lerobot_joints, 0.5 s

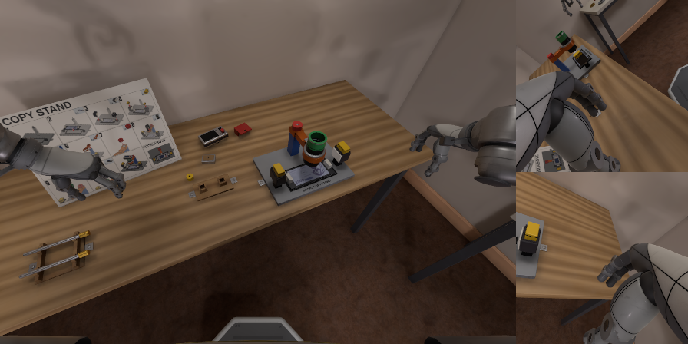R joints 42 95 -69 123 39 -43 75, 563 -462 188, 0 0 -100, 99 -12 0, 75, tips 11 6 134, 25 96 136, 7 97 136, -11 43 71. L joints 31 99 -47 124 123 -46 -58, 442 393 193, 0 0 -100, -23 97 0, 72, tips 11 -7 134, 25 -95 136, 7 -95 135, -11 -43 71. Torso joints 788. Base. Head 0 52. Camera 129 0 680, 62 0 -79, 0 -100 0
{"right_j1.pos": 42.3, "right_j2.pos": 94.6, "right_j3.pos": -69.4, "right_j4.pos": 122.8, "right_j5.pos": 39.1, "right_j6.pos": -43.0, "right_j7.pos": 74.7, "right_grip.pos": 72, "right_thumb_x.pos": 11.2, "right_thumb_y.pos": 5.9, "right_thumb_z.pos": 134.2, "right_index_x.pos": 25.4, "right_index_y.pos": 96.4, "right_index_z.pos": 135.9, "right_middle_x.pos": 7.1, "right_middle_y.pos": 97.0, "right_middle_z.pos": 135.7, "right_ring_x.pos": -10.8, "right_ring_y.pos": 43.5, "right_ring_z.pos": 71.0, "left_j1.pos": 31.4, "left_j2.pos": 99.4, "left_j3.pos": -46.6, "left_j4.pos": 124.2, "left_j5.pos": 122.5, "left_j6.pos": -45.6, "left_j7.pos": -57.7, "left_grip.pos": 69, "left_thumb_x.pos": 11.4, "left_thumb_y.pos": -6.7, "left_thumb_z.pos": 134.0, "left_index_x.pos": 25.1, "left_index_y.pos": -94.9, "left_index_z.pos": 135.7, "left_middle_x.pos": 6.8, "left_middle_y.pos": -94.6, "left_middle_z.pos": 135.2, "left_ring_x.pos": -11.0, "left_ring_y.pos": -43.3, "left_ring_z.pos": 71.2, "t1.pos": 787.7, "forward.pos": 0.0, "left.pos": 0.0, "turn_left.pos": 0.0, "pan.pos": 0.0, "tilt.pos": 51.6}

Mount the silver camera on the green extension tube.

{"right_j1.pos": 42.4, "right_j2.pos": 94.6, "right_j3.pos": -69.4, "right_j4.pos": 122.8, "right_j5.pos": 39.1, "right_j6.pos": -43.2, "right_j7.pos": 74.7, "right_grip.pos": 72, "right_thumb_x.pos": 11.6, "right_thumb_y.pos": 6.2, "right_thumb_z.pos": 134.2, "right_index_x.pos": 25.4, "right_index_y.pos": 96.6, "right_index_z.pos": 135.9, "right_middle_x.pos": 7.1, "right_middle_y.pos": 97.2, "right_middle_z.pos": 135.7, "right_ring_x.pos": -10.8, "right_ring_y.pos": 43.5, "right_ring_z.pos": 71.1, "left_j1.pos": 29.4, "left_j2.pos": 101.1, "left_j3.pos": -46.3, "left_j4.pos": 122.1, "left_j5.pos": 126.5, "left_j6.pos": -46.0, "left_j7.pos": -63.5, "left_grip.pos": 69, "left_thumb_x.pos": 11.4, "left_thumb_y.pos": -6.6, "left_thumb_z.pos": 134.0, "left_index_x.pos": 25.0, "left_index_y.pos": -95.0, "left_index_z.pos": 135.6, "left_middle_x.pos": 6.7, "left_middle_y.pos": -94.8, "left_middle_z.pos": 135.6, "left_ring_x.pos": -11.0, "left_ring_y.pos": -43.4, "left_ring_z.pos": 70.5, "t1.pos": 787.7, "forward.pos": 0.1, "left.pos": -0.2, "turn_left.pos": 0.0, "pan.pos": 0.0, "tilt.pos": 51.6}
